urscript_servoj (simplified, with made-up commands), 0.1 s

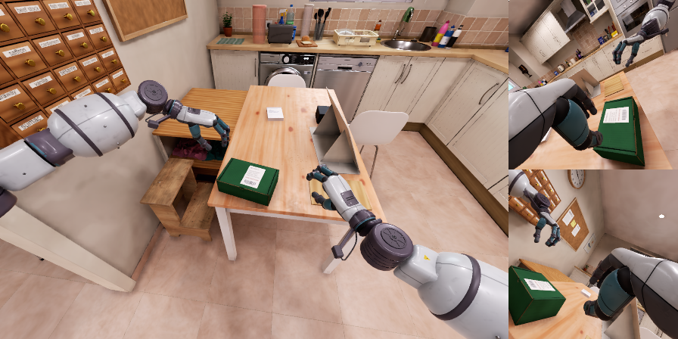R joints 40 61 -47 131 -37 -31 89, 629 -139 941, 69 34 -64, 58 28 77, 40, tips 21 28 153, 30 88 155, 6 88 154. L joints 85 55 -60 90 115 -59 -55, 760 229 983, 7 -26 -96, -26 93 -27, 41, tips 21 -27 154, 30 -88 155, 5 -89 154. Torso joints 465. Base. Head 7 45. Camera 204 10 1427, 70 9 -71, 12 -99 0
right: servoj([0.6974, 1.0710, -0.8202, 2.2798, -0.6414, -0.5409, 1.5475])
right: rq_move(169)
right: set_thumb([0.021, 0.028, 0.153])
right: set_index([0.030, 0.088, 0.155])
right: set_middle([0.006, 0.088, 0.154])
left: servoj([1.4901, 0.9634, -1.0502, 1.5632, 2.0037, -1.0383, -0.9604])
left: rq_move(168)
left: set_thumb([0.021, -0.027, 0.154])
left: set_index([0.030, -0.088, 0.155])
left: set_middle([0.005, -0.089, 0.154])
set_torso([0.465])
set_base([0.000, 0.000, 0.0000])
set_head([0.1251, 0.7897])

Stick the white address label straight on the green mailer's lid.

halt
